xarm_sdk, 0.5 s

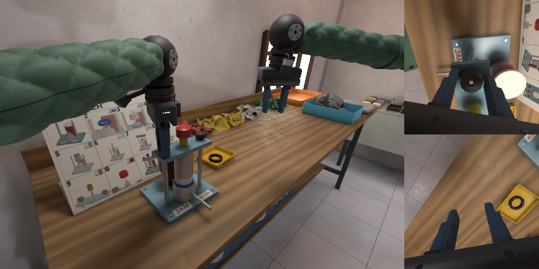R 628 -250 261, 0 0 -100, 62 79 0, 39. L 727 82 202, -1 0 -100, 95 -31 -1, 39. Base. Camera 330 309 443, 68 -61 -42, -66 -75 2
right.set_servo_cartesian([627.6, -250.3, 260.8, -180.0, -0.3, 141.9])
right.set_gripper_position(301)
left.set_servo_cartesian([726.9, 82.1, 201.9, -179.5, 0.1, 72.2])
left.set_gripper_position(302)
base.move(0.0, 0.0, 0.0)

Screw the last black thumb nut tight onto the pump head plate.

right.set_servo_cartesian([627.5, -250.3, 260.9, -180.0, -0.3, 141.9])
left.set_servo_cartesian([726.8, 81.9, 202.3, -179.9, 0.2, 69.5])
left.set_gripper_position(1)
